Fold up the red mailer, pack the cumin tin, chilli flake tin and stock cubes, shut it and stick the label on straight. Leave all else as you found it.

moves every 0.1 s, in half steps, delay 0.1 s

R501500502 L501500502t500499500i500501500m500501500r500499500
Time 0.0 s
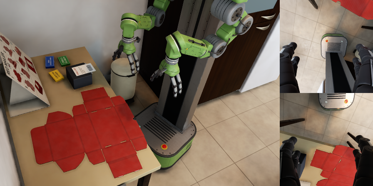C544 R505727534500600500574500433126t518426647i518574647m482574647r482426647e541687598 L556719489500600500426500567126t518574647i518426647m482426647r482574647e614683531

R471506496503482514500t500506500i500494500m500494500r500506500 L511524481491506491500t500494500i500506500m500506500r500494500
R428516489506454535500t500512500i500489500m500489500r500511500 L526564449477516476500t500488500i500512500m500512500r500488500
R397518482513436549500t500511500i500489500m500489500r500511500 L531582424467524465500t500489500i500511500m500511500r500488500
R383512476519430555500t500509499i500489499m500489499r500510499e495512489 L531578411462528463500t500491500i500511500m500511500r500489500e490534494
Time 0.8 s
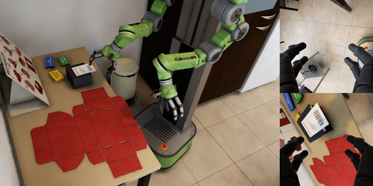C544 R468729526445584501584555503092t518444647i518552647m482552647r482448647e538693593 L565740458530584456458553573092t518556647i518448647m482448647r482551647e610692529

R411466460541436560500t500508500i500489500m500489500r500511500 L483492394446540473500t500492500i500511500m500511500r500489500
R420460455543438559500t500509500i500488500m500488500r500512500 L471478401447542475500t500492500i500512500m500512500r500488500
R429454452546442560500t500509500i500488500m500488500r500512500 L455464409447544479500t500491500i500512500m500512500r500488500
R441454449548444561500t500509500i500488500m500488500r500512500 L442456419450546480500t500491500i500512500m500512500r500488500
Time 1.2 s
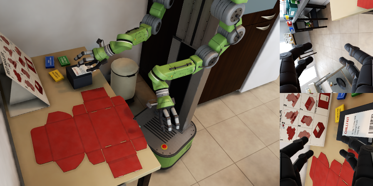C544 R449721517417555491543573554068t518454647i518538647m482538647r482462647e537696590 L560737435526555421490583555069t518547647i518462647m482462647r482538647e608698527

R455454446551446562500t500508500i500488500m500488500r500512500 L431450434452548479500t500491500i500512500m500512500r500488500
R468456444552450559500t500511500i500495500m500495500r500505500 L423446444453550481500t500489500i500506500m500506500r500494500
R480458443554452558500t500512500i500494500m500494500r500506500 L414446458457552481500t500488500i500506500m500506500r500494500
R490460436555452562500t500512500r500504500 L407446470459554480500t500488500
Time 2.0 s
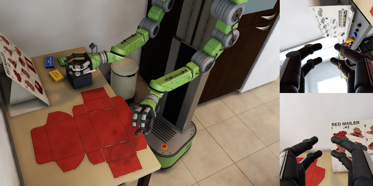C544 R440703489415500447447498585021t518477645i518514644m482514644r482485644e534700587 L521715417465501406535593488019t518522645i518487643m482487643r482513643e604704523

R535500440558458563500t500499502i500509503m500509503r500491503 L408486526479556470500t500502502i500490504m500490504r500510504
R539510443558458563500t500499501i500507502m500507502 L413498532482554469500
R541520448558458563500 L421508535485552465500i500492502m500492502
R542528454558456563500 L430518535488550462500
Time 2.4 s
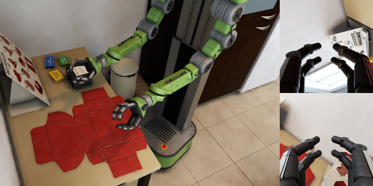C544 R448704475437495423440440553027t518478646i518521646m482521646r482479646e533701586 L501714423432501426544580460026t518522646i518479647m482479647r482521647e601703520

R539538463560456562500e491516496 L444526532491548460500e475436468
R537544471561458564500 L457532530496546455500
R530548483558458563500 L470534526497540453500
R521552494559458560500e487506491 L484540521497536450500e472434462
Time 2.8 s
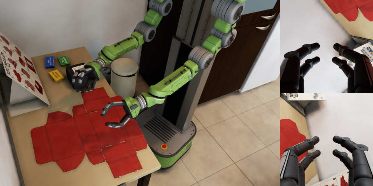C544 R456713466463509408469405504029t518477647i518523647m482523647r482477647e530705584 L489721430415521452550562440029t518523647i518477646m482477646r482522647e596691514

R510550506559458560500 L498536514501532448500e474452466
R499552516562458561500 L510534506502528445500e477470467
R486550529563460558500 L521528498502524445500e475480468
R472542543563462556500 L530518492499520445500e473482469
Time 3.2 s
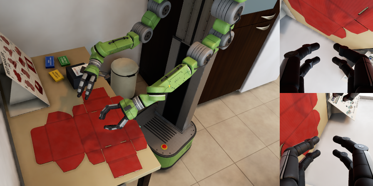C544 R458725468481537409519410460029t518477647i518523647m482523647r482477647e525705581 L489730433420552470555542427029t518523647i518477646m482477646r482522647e591681507

R458532559565462555500 L536506487499516445500e471478468
R443520573568462556500 L539494485498512447500e468474467
R431506581568466551500e473480482 L531488487499508462500e474474475
R429490582563472545500 L515492495500504482500e484484486
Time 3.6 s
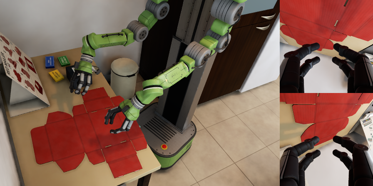C544 R448733482481569430563454438029t518477647i518523647m482523647r482477647e518701577 L497732430442578477558520421029t518523647i518477646m482477646r482522647e586677501

R446486563546482529500 Le492496493
R477490529521494512500
R499496507506500504500 L502498504500500500500
Re499474498
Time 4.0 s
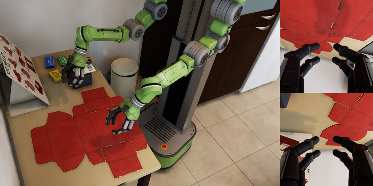C544 R438732493475581447575482437029t518477647i518523647m482523647r482477647e513697574 L498732429446581478558517421029t518523647i518477646m482477646r482522647e585676500

hold
Re497478499
R500498500
hold
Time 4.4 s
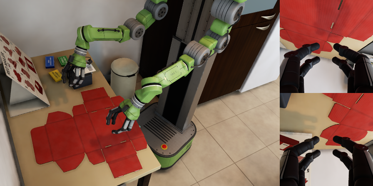C544 R438732493474581447575483437029t518477647i518523647m482523647r482477647e513696574 L498732429446581478558517421029t518523647i518477646m482477646r482522647e585676500

L501498502
L502496504
hold
hold
L503498501
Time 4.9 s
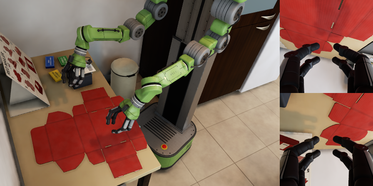C544 R438732493474581447575483437029t518477647i518523647m482523647r482477647e513696574 L498731430446581478558517421029t518523647i518477646m482477646r482522647e585676500

hold
B500501499
B501507495
B504517488
B507529480
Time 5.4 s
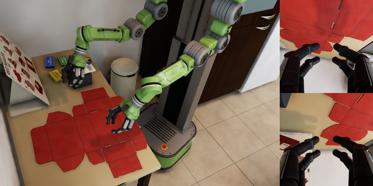C544 R438732493474581447575483436029t518477647i518523647m482523647r482477647e513696574 L497731430446581478558517420029t518523647i518477646m482477646r482522647e585676499

R508498494 B509539472
Re497488499 B511548466
B513555461
B515559458
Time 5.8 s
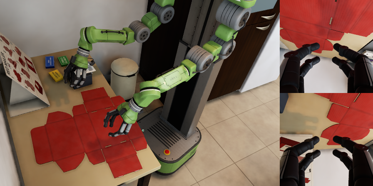C544 R441732492470581450570483431029t518477647i518523647m482523647r482477647e522696567 L495731424444581482552517416029t518523647i518477646m482477646r482522647e588676487

B515560457
B515559457
B514556459
B513551463
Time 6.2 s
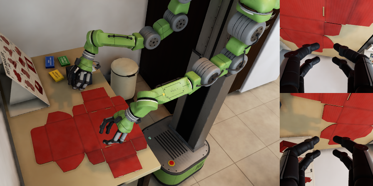C544 R445732489464581454560483422029t518477647i518523647m482523647r482477647e535696553 L491731415442581490540517410029t518523647i518477646m482477646r482522647e590676466

B511545468
B508536474
B505525482
Re496488497 B503513490
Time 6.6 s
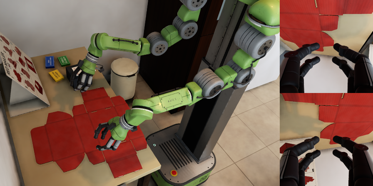C544 R448732486459581458553483417029t518477647i518523647m482523647r482477647e544696542 L486732408441581496531518407029t518523647i518477646m482477646r482522647e590675450

hold
hold
hold
hold
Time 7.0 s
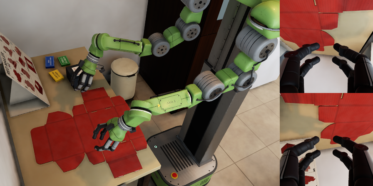C544 R448732487459581458551483416029t518477647i518523647m482523647r482477647e545695540 L485731408441581496530517406029t518523647i518477646m482477646r482522647e590676447

hold
hold
R507530496 L507532496
R508564498 L507564496
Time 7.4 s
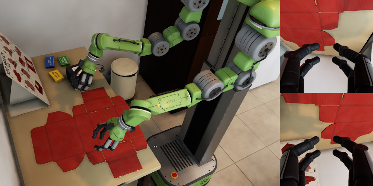C544 R448732487459581458551483416029t518477647i518523647m482523647r482477647e545695540 L485732408441581496530517406029t518523647i518477646m482477646r482522647e590676447

R510582497 L507580496
R507578496 L504578496
R508578498 L505580497
R506574499 L506576499
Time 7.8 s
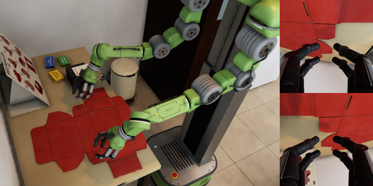C544 R450747486459581458551483416029t518477647i518523647m482523647r482477647e547699541 L486747407442581497530518406029t518523647i518477646m482477646r482522647e589681446

R506552499 L506554499
R507528501 L505528502
R512510501 L507508510
R520504499 L512504516
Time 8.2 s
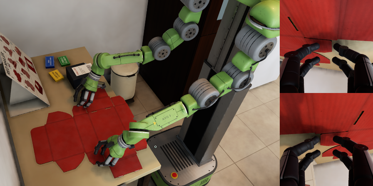C544 R450759485459581458551483416029t518478646i518523647m482523647r482477647e548702541 L486759406441581496530518406029t518522646i518477646m482477646r482522647e587685445

R528504502 L526504516
R534504505500498500500 L540504513502498499500
R544504507501496497500t501499501 L553504512502496499500
R550504506501496497500 L561504514500496500500
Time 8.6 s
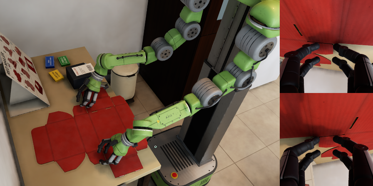C544 R455759486458581458552483416029t518478646i518523647m482523647r482477647e552703542 L490759409441581496530517406029t518522646i518477646m482477646r482522647e592686448

R555504506499496498500t501498501 L566504516500496500500t501502501
R557504507499494498500 L568504515502494499500
R555506508499494498500 L565504514
R550506506499496498500t501499500 L563506514502496499500
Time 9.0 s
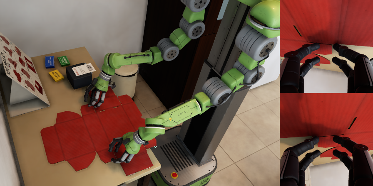C544 R465759487460581457555483418030t518477647i518523647m482523647r482477647e561705545 L503759411441581493534517407029t518522647i518477646m482477646r482522647e604689454

R543506505499496498500 L555506513502496499500t501502500
R538506505e517504507 L546506511502496499500e534494519
R524506504t501499500 L529506508
Lt501503501
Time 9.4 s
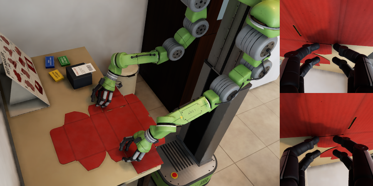C544 R474759488461581456557483419030t518477647i518523647m482523647r482477647e568706548 L514759414441581492536517408029t519522646i518477646m482477646r482522647e614688459

R505506502
hold
R505502502t501496500i500503500m500503500r500497500 L504502503t500503501
R505492502t501489500i500509500m500509500r500491500 L504492503
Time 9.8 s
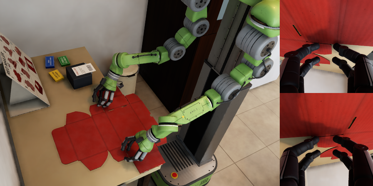C544 R475759488461581456557483419030t519477646i518523647m482523647r482477647e569706549 L515759414442581492536517408029t519522646i518477646m482477646r482522647e615688459

R511476499t500481500i500514500m500514500r500486500 L503476501502498499500t500504501
R537454493503502501500t500483500i500512500m500512500r500488500 L492450493513488498500t500502501e489492492
R569444486504504503500t499494500r500492500e521494507 L482438487529476495500t500499500e471492478
R595466484506506504500t499501501e560496531 L484450481548456489500t500498499e454486465
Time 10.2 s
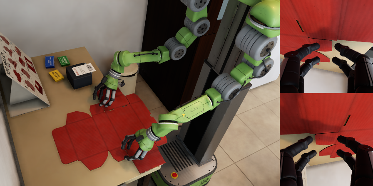C544 R478754487461581457556484419058t519460646i518534647m482534647r482466647e571705550 L515754413443582493540520411032t519526647i518477646m482477646r482522647e615687459

R608494484509508504500e563494542 L492472479564440484500t500498499e470492475
R611508485511508504500t500502500i500501500m500501500 L496486478570434483500
R614512486513508503500 L496492479574434483500
R612510487512508505500 L496492482574432483500
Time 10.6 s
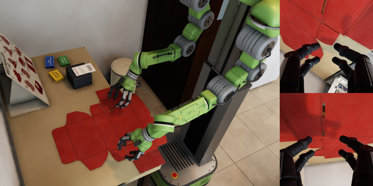C544 R500750484457583464552491415060t518461647i518537647m482537647r482462647e584704558 L513747410450586508572546448030t519524646i518477646m482477646r482522647e605685451

R610514488512506505500 L497498486573432481500e462480445
R601528492509506504500e498498523 L495500485572434480500e467500447
R586540497508506503500e487498527 L493502486572434478500
R551530499 L489504487572434478500
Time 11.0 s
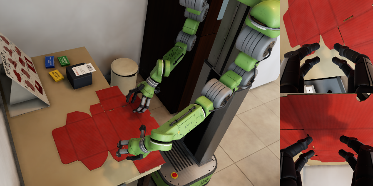C544 R522754482452584474547500412060t518462647i518538647m482538647r482462647e586703568 L511747407452582531588545516030t519523646i518477646m482477646r482522647e597681439

R518512500 L488504490572434478500
L485508492572434475500
L483510493572436475500
L479512495572436475500
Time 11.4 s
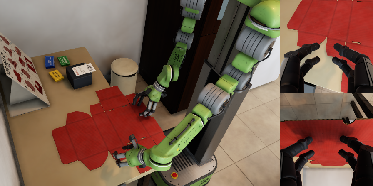C544 R528758482451584476546502411060t518462647i518538647m482538647r482462647e585702570 L508748405446570548570506571030t519523646i518477646m482477646r482522647e591676428

R501500502 L479512497572436473500
R501508502 L479512497573438472500
R502520504 L477514498572438473500
R502524504 L475514499572438473500
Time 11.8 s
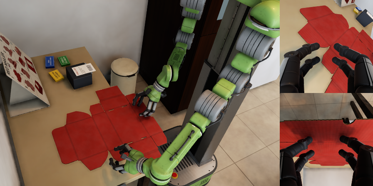C544 R528759482451584476546502411060t518462647i518538647m482538647r482462647e585703569 L503750403435553554528451582030t519523646i518477646m482477646r482522647e588679421

R502524504 L477514503568442475500
R501514502 L478514518542466486500
L478512536515492495500
L478506545502506499500
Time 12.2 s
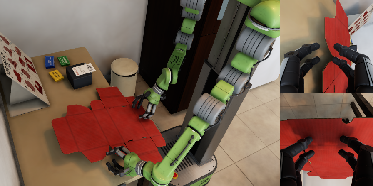C544 R529763482451584476546502411060t518462647i518538647m482538647r482462647e585703569 L497753404423542549490417555030t519523646i518477646m482477646r482522647e587683421

L478506546498508501500
L478504546498510501500
Ri500501500 L479500544500510500500
L487496527500506500500
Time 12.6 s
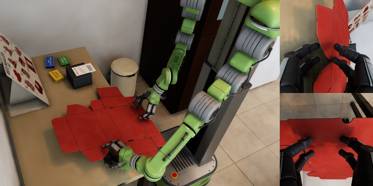C544 R529763482451584476546502411060t518462647i518538647m482538647r482462647e585703569 L492755414426541553492417555030t519523646i518477646m482477646r482522647e583683424

hold
hold
hold
hold
hold
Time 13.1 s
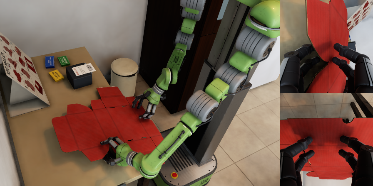C544 R529763482451584476546502411061t518462647i518538647m482538647r482462647e585703569 L490755417427541555494416555030t519523646i518477646m482477646r482522647e582683425

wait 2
R502488504 L504490503498502501500
R502476504 L507482505497504504500e512508510
R501472502 L507486505
R496470497
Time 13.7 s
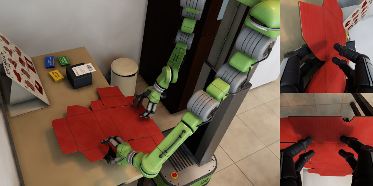C544 R529760482451584476546502411061t518462647i518538647m482538647r482462647e585703570 L491753417428541556496417556031t519523646i518477646m482477646r482522647e583684426

R469462487i500499500
R436456474
R412470468
R406492469
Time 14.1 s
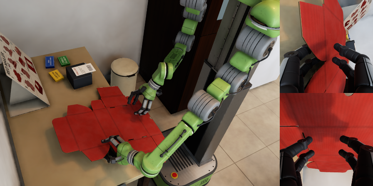C544 R519753478451584476546502411060t518462647i518538647m482538647r482462647e584702564 L491752417428541556496417556031t519523646i518477646m482477646r482522647e584684426

R412516472
R427532478
R459532489
R487524497 L504496503
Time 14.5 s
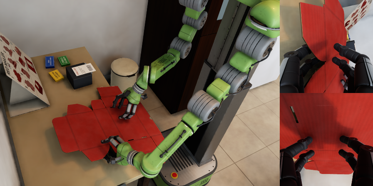C544 R502757472451584476546502411060t518462647i518538647m482538647r482462647e578704551 L491753417428541556496417556031t519523646i518477647m482477646r482522647e584684426

R502524504i500501500
R503528505 Li500503500
Ri500502501
Ri500502502 Li500505499
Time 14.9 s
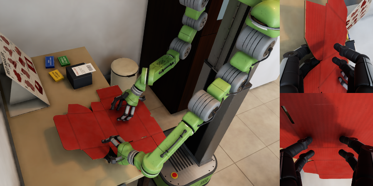C544 R501759472451584475546500411059t518462646i518537645m482538647r482462647e577705550 L492753418428541556496417556033t519523646i518474647m482475647r482522647e584684426

hold
Ri500503503 Li500506498m500504499
hold
Li500506498m500505499
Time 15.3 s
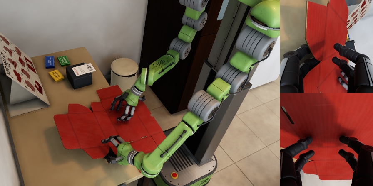C544 R501759472451584475546500411059t518462646i518537646m482538647r482462647e577705550 L492753417428541556496417555032t519523646i518475647m482475647r482522647e584684426

Ri500504502
Ri500504502 L501496502496502502500i500506499m500505499
Re500500500 L509488504488516513500m500505499e504510498
Ri500505502 L517478507480532523500
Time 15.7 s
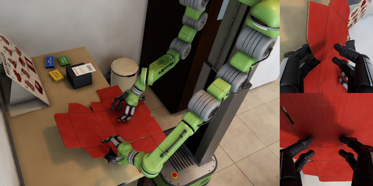C544 R501759472452584474546500411059t518462646i518537646m482538647r482462647e577705550 L492752418428541556498418557031t519523646i518477647m482476647r482522647e584684426

L521474510476540528500
L523472511477540529500m500504499
Ri500506502e499500498 L526474512477540529500e498510492
L528476511475540530500
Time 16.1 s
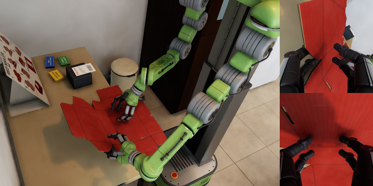C544 R501759472452584474546500411059t518462646i518537646m482538647r482462647e577705550 L497747419437537568532432566030t519523646i518477647m482477647r482522647e583684424

L529478513475540530500
Ri500507503 L531476513476540532500
L534480514478538531500
Re499512498 L538482517477536534500m500502499e499496498
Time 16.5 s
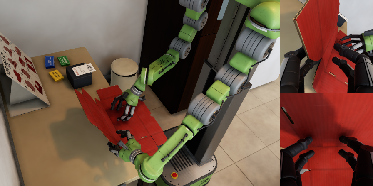C544 R501759472452584474546500411059t518462646i518536646m482538647r482462647e577704550 L503742422450538578564456563030t519523646i518477647m482479646r482522647e583686423

R503520505i500508502e499510498 L543486519479532539500e523518515
Re499506498 L546490522482526545500m500501500e538536528
Ri500509502 L546498522481518547500m500500499e550544538
L546502524479510548500m500499500e559550547
